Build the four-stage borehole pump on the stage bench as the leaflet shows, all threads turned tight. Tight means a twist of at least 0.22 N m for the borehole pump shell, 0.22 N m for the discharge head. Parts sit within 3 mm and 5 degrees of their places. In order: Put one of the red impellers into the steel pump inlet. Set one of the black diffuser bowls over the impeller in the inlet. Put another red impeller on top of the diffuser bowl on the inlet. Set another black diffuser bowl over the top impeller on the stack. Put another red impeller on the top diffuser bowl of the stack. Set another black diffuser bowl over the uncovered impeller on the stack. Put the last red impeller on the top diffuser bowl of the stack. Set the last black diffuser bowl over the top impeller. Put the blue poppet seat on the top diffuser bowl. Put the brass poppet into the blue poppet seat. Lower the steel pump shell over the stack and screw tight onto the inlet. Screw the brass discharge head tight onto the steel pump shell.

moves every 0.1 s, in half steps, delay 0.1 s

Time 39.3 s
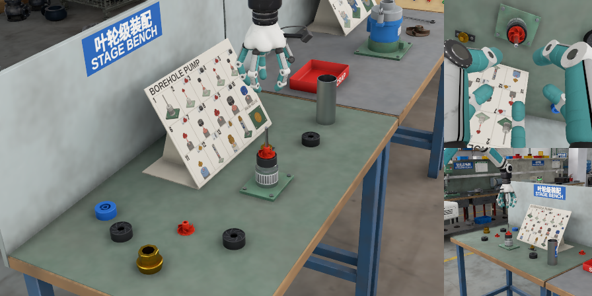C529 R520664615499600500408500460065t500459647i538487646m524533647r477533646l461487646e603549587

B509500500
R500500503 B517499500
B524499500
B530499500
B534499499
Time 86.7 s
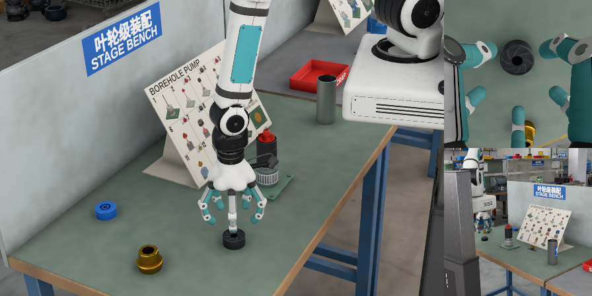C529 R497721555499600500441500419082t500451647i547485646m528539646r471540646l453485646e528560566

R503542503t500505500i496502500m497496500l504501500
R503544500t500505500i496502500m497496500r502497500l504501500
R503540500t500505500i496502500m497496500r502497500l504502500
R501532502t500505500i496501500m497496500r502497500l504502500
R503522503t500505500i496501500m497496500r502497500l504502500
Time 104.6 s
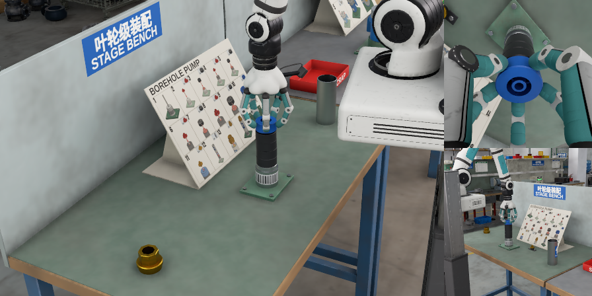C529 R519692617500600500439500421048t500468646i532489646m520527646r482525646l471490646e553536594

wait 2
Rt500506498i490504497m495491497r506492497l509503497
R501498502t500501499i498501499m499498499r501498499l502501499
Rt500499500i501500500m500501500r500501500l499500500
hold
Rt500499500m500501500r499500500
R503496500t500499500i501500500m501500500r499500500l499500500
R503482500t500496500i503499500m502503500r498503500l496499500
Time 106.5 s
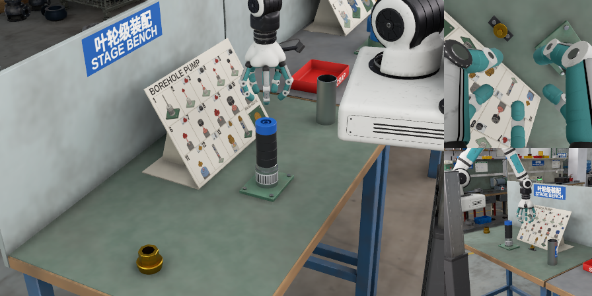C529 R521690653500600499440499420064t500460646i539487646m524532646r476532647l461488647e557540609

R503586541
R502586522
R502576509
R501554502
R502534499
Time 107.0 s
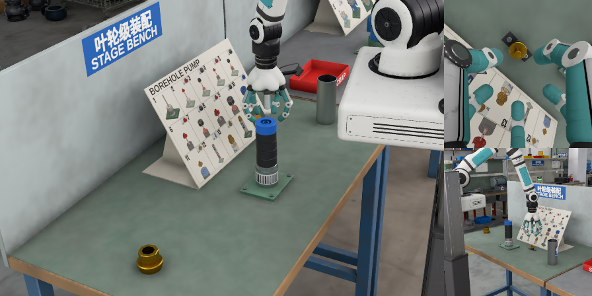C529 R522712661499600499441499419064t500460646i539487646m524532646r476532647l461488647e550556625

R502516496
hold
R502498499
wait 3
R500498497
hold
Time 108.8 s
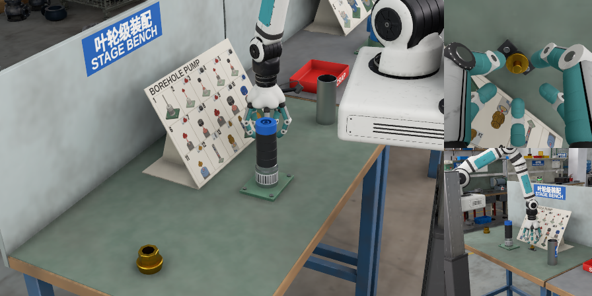C529 R522724661499600500441499419054t500465646i534489646m520528646r480528647l467489647e545566630

R503532497t500504501i496501500m497496500r503496500l505502500
R502522499t500504501i496501500m497496500r503496500l505502500
R502512499t500504500i496501500m497496500r503496500l505502500
Rt500506500i496501500m497496500r503496500l505501500
Rt500506500i496501500m497496500r503496500l505501500
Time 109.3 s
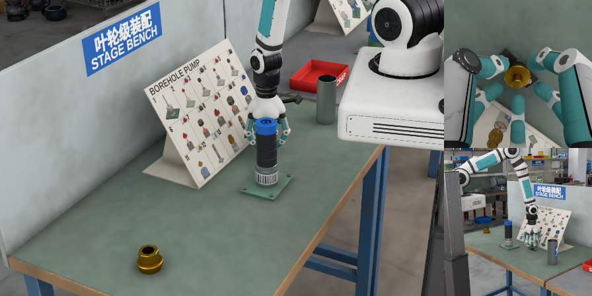C529 R522731661499600500441499420040t500471647i529491646m516523646r484522647l474492647e543573633

Rt500505500i496502500m497496500r503496500l505502500
Rt500505500i496502500m497496500r503496500l505502500
Rt500505500i495502500m497496500r503496500l506502500
Rt500505500i495501500m497496500r503496500l506502500
Rt500505500i495501500m497496500r503496500l506502500
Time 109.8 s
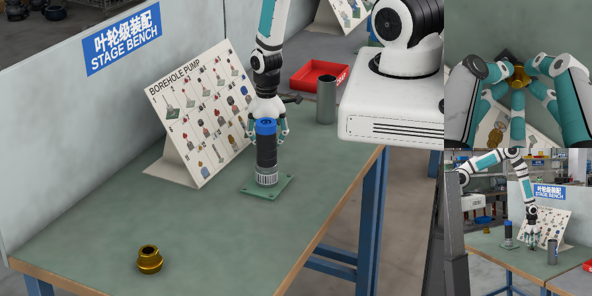C529 R522731661499600500441499420026t500479647i523493647m512517647r488516647l482494647e543573633

Rt500505500i495501500m497496500r504495500l506502500
Rt500505500i495502500m497496500r504495500l506502500
Rt500506500i495502500m497496500r504495500l506502499
Rt500506500i495502500m497495500r504495500l503501499
R502498499t500506500i495502500m497495500r501498499l501500499
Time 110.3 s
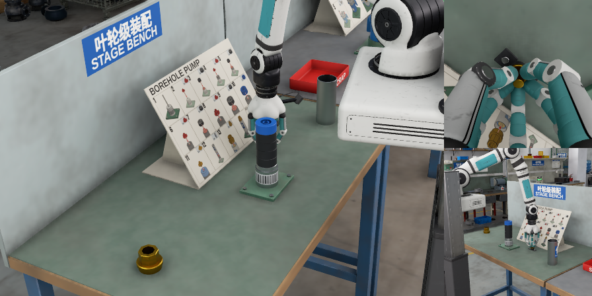C529 R522731661499600500441499420011t500487647i516495647m508512647r492511648l488496648e543573633

Rt500501499i495502500m499499499
Ri494502500
Rt500505497i497501498m496495497r504495497l505501497
Rt500510496i492502495m493490495r507490495l510503495
Rt500514494i487504491m490486491r511486491l516505491
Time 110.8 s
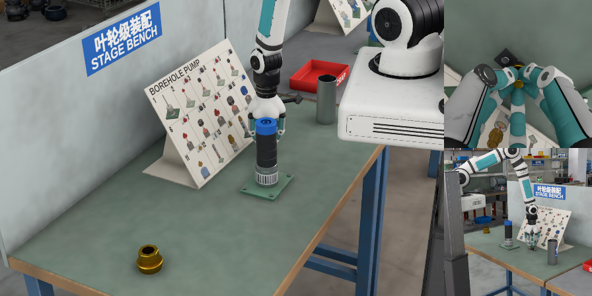C529 R522731661499600500441499420010t500488647i512496648m507511647r492510648l488496647e543573633

Rt500514493i484505490m489484489r511485489l517506490
Rt500514492
Rl516505490
hold
R502494499
R502480499
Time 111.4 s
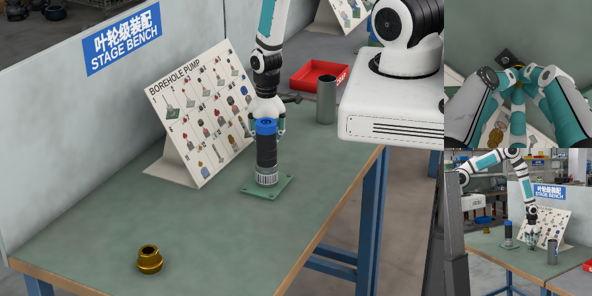C529 R522731661499600500441499420007t500489648i512497647m507510648r493510648l489497647e543573633

R502460496
R501434486
R499412477
R499404464
R500404453
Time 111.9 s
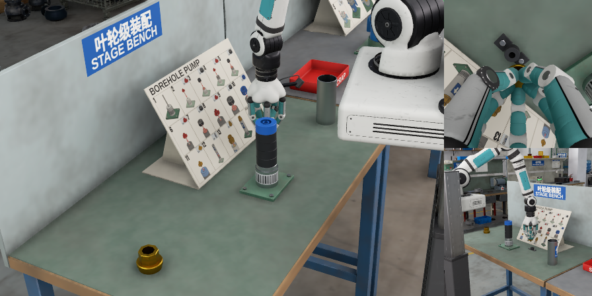C529 R522715658499600500441500420007t500489648i512497647m507510648r493510648l489497647e547561627

R499406449499502498500
R498408447
R500412440
R498420432
R496434420
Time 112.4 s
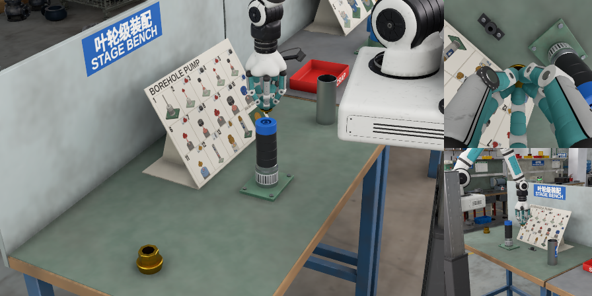C529 R521690642499600500440500420007t500489648i512497647m507510648r493510648l489497647e555540608

R497448412
R497466412
R497482422498502501500
R498494442
R499498462
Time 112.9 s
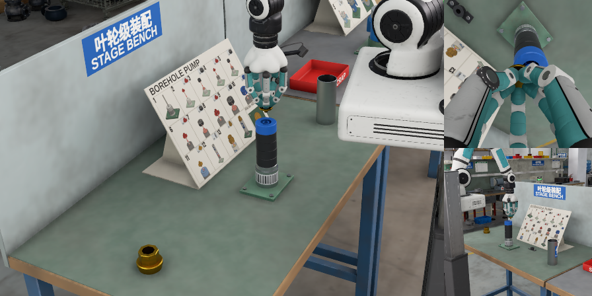C529 R520680620499600501439500421007t500489648i512497647m507510648r493510648l489497647e563530590

R500498482
hold
hold
hold
hold
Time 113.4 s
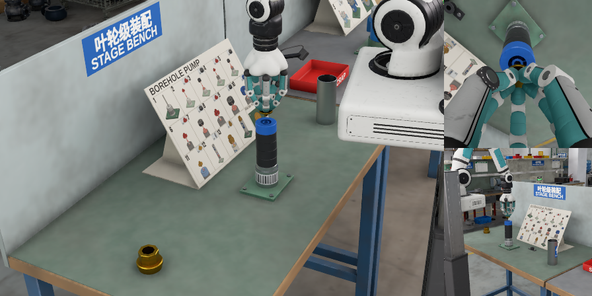C529 R520680616499600500439499421007t500489648i512497647m507510648r493510648l489497647e563529587

hold
R501500502
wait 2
R503498500
hold
R503500500
R504508502
R504518502
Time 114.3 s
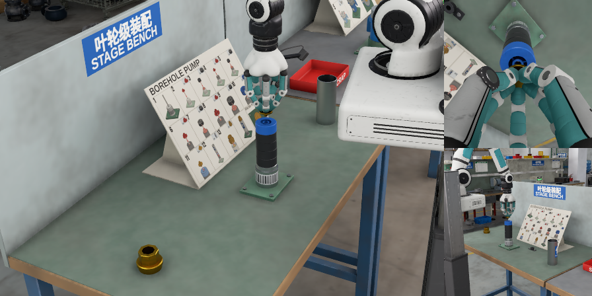C529 R520680616499600500439499421007t500489648i512497647m507510648r493510648l489497647e563530588

R501522502
R501522502
R503520500
R503516500t500513493i484505490r510485489l515505491
R503508500
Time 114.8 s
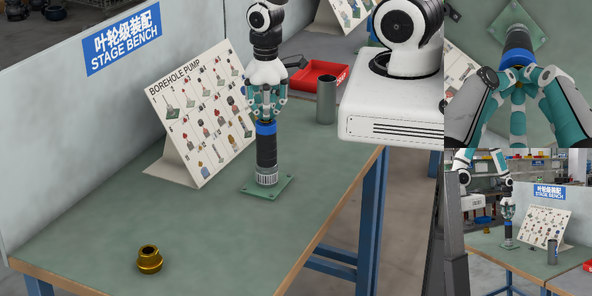C529 R520686617499600500439499421007t500489648i512497647m507510648r493510648l489497647e558532591

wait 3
Rt500510494i488504492m492489492r508488491l512504493
Rt500503499i496501498m497496498r503496498l504501498
Rt500499500i501500500m500501500r500501500l499500500
R502498499
Rt500499500m500500499r500500499
R501496502i501500499m501500499r500500499l499500499
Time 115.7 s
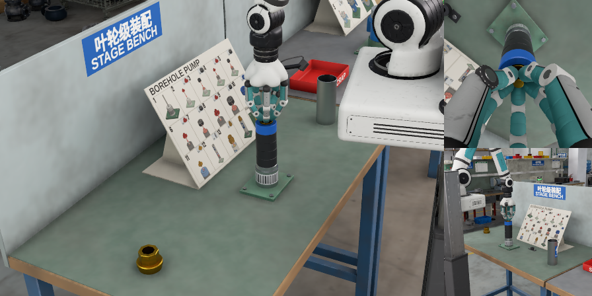C529 R520687616499600500439499421011t500487648i513496647m508512648r492511648l487496648e557533592

R504480505t500497499i503499499m502502499r498502499l497499499
R509464511t500493498i507498499m504505499r496505499l494498499
R524462535t500491498i509497500m505507499r495507499l492497500
R540470563t500490499i510496500m506508500r494508500l490496500
R549484584t500491500i510496500m506508500r494508500l490496500
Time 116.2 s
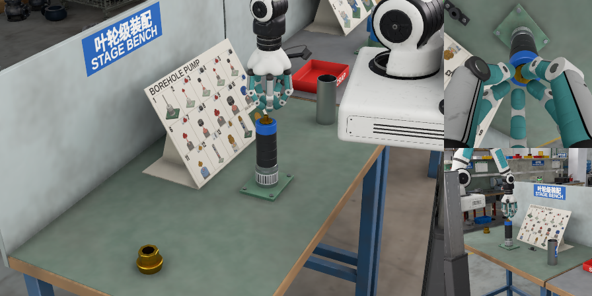C529 R523680622499600500439499421024t500479646i520494646m512516646r489516646l481494646e563530590

R553498591t500490500i511496500m506509500r494509500l489496500
R552506594502498499500t500490500i511496500m506509500r493509500l489496500
R553510591t500489500i512496500m507510500r493509500l488496500
R554512590t500489500i511496500m507510500r493510500l488496500
R554516590t500489500i512496500m507510500r493510500l488496500
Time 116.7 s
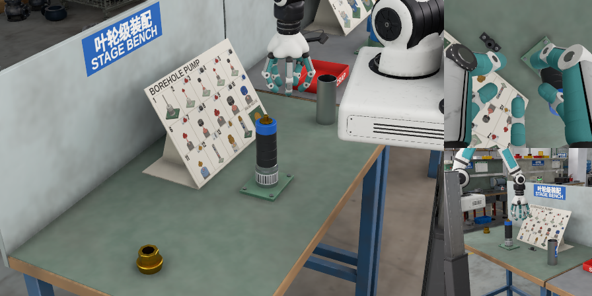C529 R537681647499600500440499420056t500464646i536488646m521529646r479528646l466489646e568532600

R553516591t500489500i511497500m507510500r493510500l489497500
R553516591i507498500m505506500
R554516590i503499500l496499500
R553518589m501501500
R551518590
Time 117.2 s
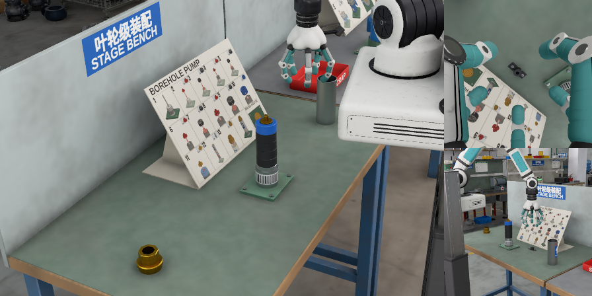C529 R552685672499600499440499420081t500451646i547485646m529539646r472539647l454485646e572539616

R553516589
R553514589502498499500
R552514587
R548514580
R541512568
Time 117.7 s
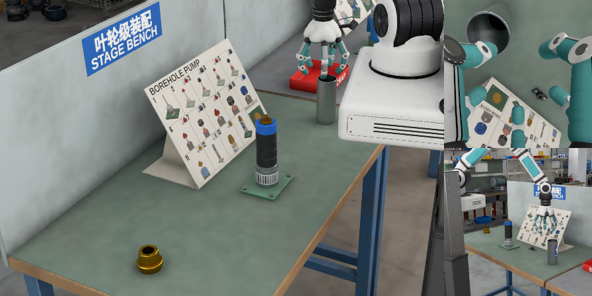C529 R566690697499600499441499419082t500451646i547485646m529539646r471540646l453485646e578549631

R530508548
R520504530
R509500514
R501500502
hold
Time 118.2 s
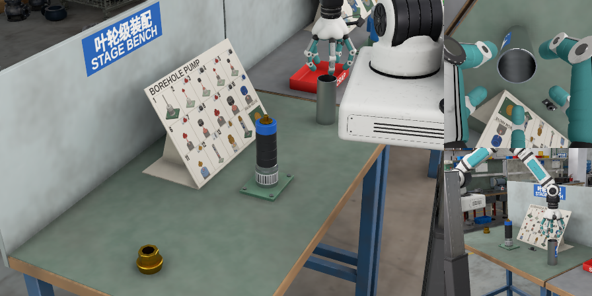C529 R572692707500600500441500419082t500451646i547485646m529539646r471540646l453485646e581556637

hold
hold
hold
R499496496
hold
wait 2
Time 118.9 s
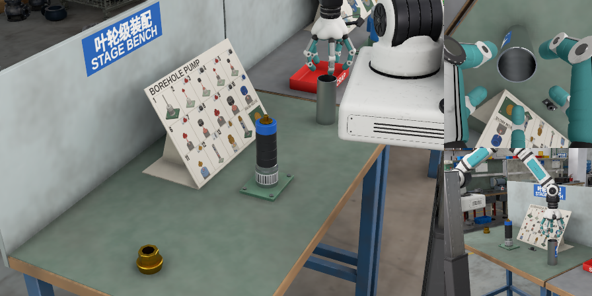C529 R571692707500600500441500419082t500451646i547485646m529539646r471540646l453485646e581556637

R500512497t500503500i497501500m498498500r502497500l503501500
R499526498t500505500i496501500m497496500r503496500l504501500
R499536498l504501500
R499542498t500505500i496501500m497496500r503496500l504501500
R500542497t500505500i496501500m497496500r503496500l504501500
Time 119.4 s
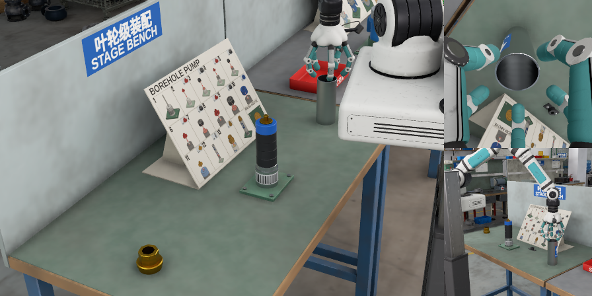C529 R571699707500600500441500419073t500456646i544486646m526536646r474536647l457486646e581559640

R499540496t500505500i496502500m497496500r503496500l504501500
R500532497t500505500i496502500m497496500r503496500l504501500
R500522497t500505500i496501500m497496500r503496500l504501500
R500512497t500504500i496501500m497496500r503496500l504502500
Rt500499500i496501500m497496500r503496500l504502500
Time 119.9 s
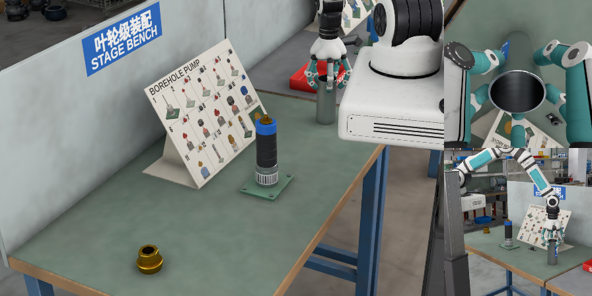C529 R571708707500600500441500419059t500463647i538488646m522530646r478531647l463488646e580566644

Rt500499500i496501500m497496500r501499500l504502500
Rm500501500r499500500l504501500
Ri501500501m499499500r500499500l501500500
Rt500507498i492503498m494492497r506492497l509503497
Rt500513496i484506494m489484493r511484493l517506493
Rt500517493i478507490m485480489r515480489l523507490
Rl522507490
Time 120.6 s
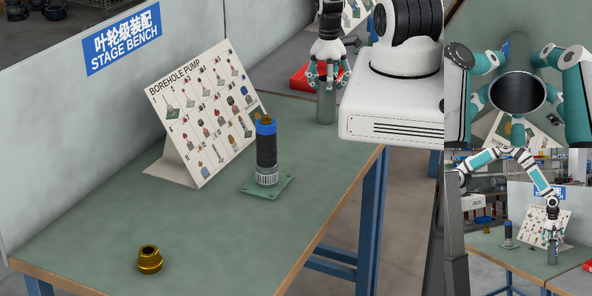C529 R571708707500600500441500419054t500464646i534489646m520528647r480528646l466489646e580566644

Rr513481490
Rt500515494
hold
R503494497
R502478496500502500500
R499458496500506500500
R492438484501520502500
R485430466500532500500
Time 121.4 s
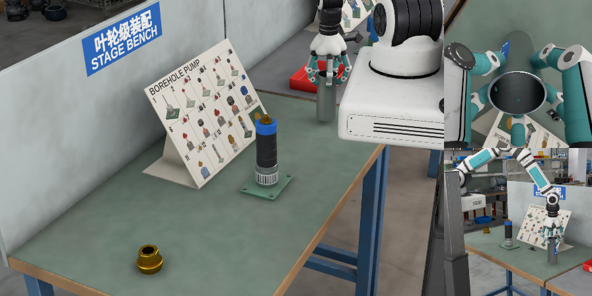C529 R570703707500600500437500422053t500464646i533489646m520528646r480528646l467489646e580563642

R476436452500536500500
R468448443500538500500
R466454437498538501500
R467456439498538501500
R467456439497538500500
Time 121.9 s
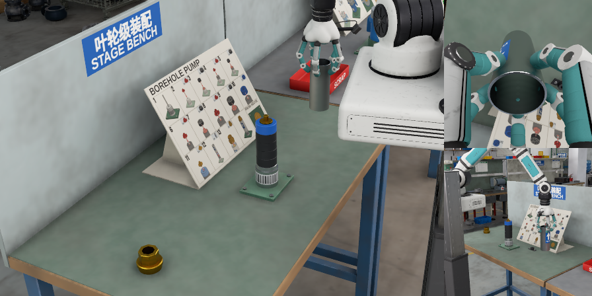C529 R563688692499600500414499449053t500464646i533489646m520528646r480528646l467489646e578549630

R468456436499536498500
R468456436500536500500
R466456437498538501500
R466456437498538501500
R469456437498538501500
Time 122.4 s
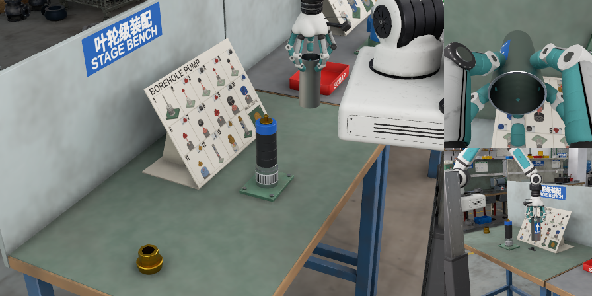C529 R553677676499600500402499483053t500464646i533489646m520528646r480528646l467489646e575538615

R469456437500538500500
R467456439500538500500
R467456439498538501500
R467456439497538500500
R467456439497536500500
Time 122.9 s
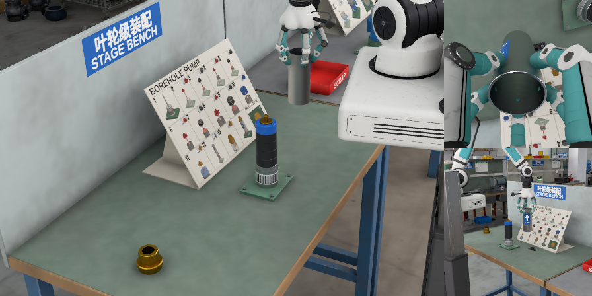C529 R544666659499600501402499519053t500464646i533489646m520528646r480528646l467489646e576530599

R467456439498536501500
R466460437498538501500
R466462434500538500500
R465466436500538500500
R463470434498538501500
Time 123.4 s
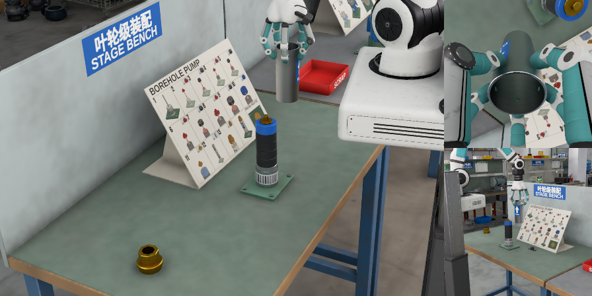C529 R534656641500600501415499552053t500464646i533489646m520528646r480528646l467489646e580525583

R463478434498538501500
R465482433498538501500i480506491m487480490l521508491
R465486433498534501500
R465488436498530501500
R472494451498518501500
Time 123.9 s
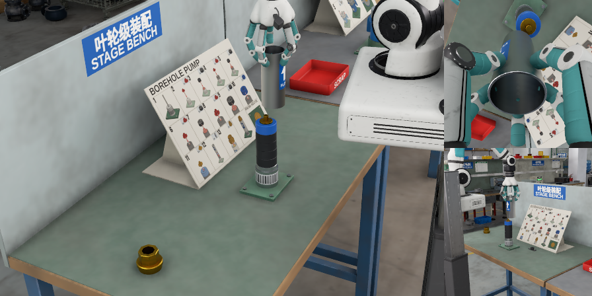C529 R524652623499600501437499578053t500464646i533489646m520527646r480528646l466489646e584523574

R482496468
R491496486
R499496496
hold
hold
hold
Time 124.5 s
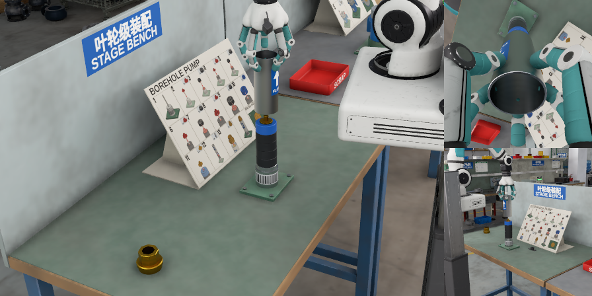C529 R520651616499600500441499581053t500464646i533489646m520527646r480528646l466489646e585523572

hold
R503498503
R504498505
Rr512480490l521506491
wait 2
R501512502
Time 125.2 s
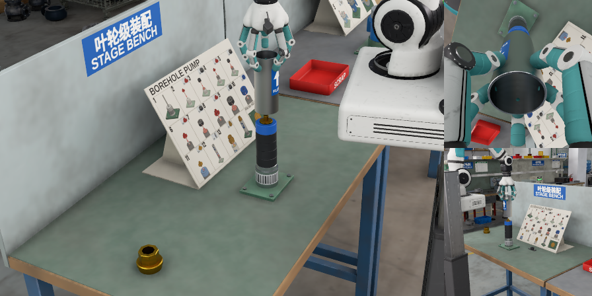C529 R520652617499600500441499581053t500464646i533489646m520527646r480527646l467489646e585523573

R498526501
R498530501
R500528503
R501526502
R503524500
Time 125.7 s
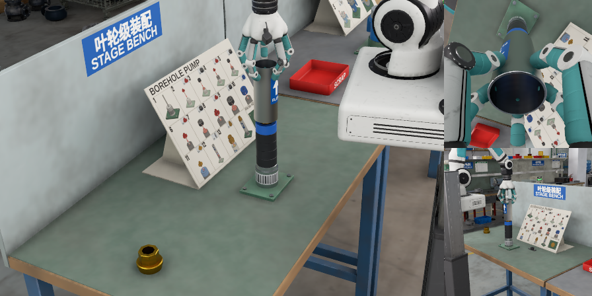C529 R520659617499600500441499581053t500464646i533489646m520527646r480527646l467489646e580524576

R503532500
R503542500
R502550499
R502554499
R503556500
